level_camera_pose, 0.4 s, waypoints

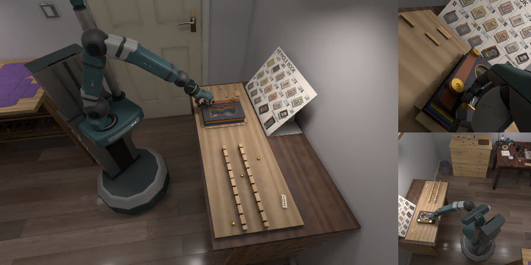R 21 743 788, 1 100 0, 99 -1 11, 2, tips 19 34 106, 19 58 107, 6 44 64. Base. Camera 811, -1 77 63, 100 2 0
R505686447501600500599499511002t500500500i500500500m500500500 B500500500

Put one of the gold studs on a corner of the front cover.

R505680447500600500599500511000t500502500i500496499
